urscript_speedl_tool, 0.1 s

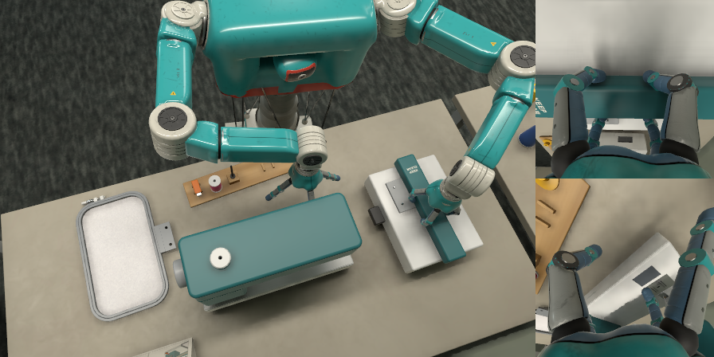R 116 949 351, 3 99 -10, 29 -10 -95, 80, tips 0 -47 123, 96 0 109, 0 47 123, -95 0 110. L 452 962 312, 0 100 1, 90 1 -43, 68, tips 0 40 123, 40 0 123, 0 -42 123, -43 0 123. Base. Camera 1066, 2 93 37, 100 -2 0

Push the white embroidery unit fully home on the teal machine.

speedl(in_tool([0.000, 0.000, 0.000, 0.00, 0.00, 0.00]), a=5) # right
rq_move(93) # right
set_thumb([0.000, 0.000, 0.000]) # right
set_index([0.000, 0.000, 0.000]) # right
set_middle([0.000, 0.000, 0.000]) # right
set_ring([0.000, 0.000, 0.000]) # right
speedl(in_tool([-0.169, -0.054, 0.016, 0.00, -0.08, 0.14]), a=5) # left
rq_move(147) # left
set_thumb([0.000, 0.000, 0.000]) # left
set_index([0.000, 0.000, 0.000]) # left
set_middle([0.000, 0.000, 0.000]) # left
set_ring([0.000, 0.000, 0.000]) # left
set_base([0.000, 0.000, 0.00])
